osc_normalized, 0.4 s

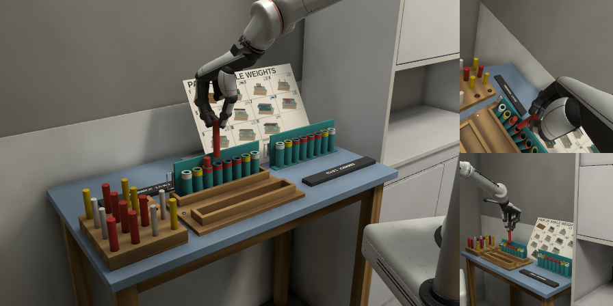R 502 440 1013, 2 3 -100, 72 70 3, 8, tips 22 52 176, 34 81 178, 8 79 178, -14 61 79, -31 59 72. Base. Camera -548 593 1357, 91 -16 -38, -18 -98 -1

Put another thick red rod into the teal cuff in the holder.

[0.007, -0.008, -0.035, 0.000, 0.000, 0.000, 1.00, 0.000, 0.000, 0.000, 0.000, 0.000, 0.000, 0.000, 0.000, 0.000, 0.000, 0.000, 0.000, 0.000, 0.000, 0.000, 0.000, 0.000, 0.000]
